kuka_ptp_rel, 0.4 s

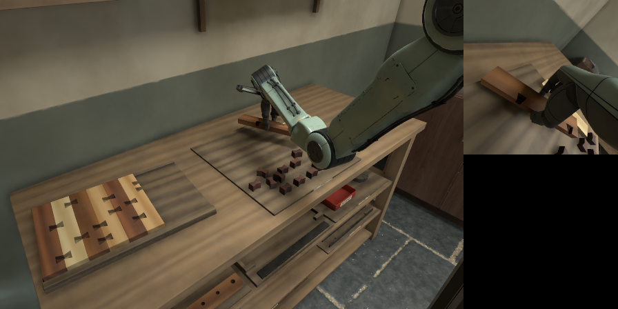R joints 22 26 82 -32 -85 53, 633 -332 88, 1 -3 -100, 20 -98 3, 27, tips 20 25 149, 20 88 150, 8 54 76, -13 51 67. Torso joints 675. Base. Camera 38 557 649, 56 -61 -56, -74 -67 0

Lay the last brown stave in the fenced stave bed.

PTP_REL {A1 -3.45, A2 -7.23, A3 11.29, A4 9.73, A5 4.79, A6 -18.67}
GRIP(11.3)
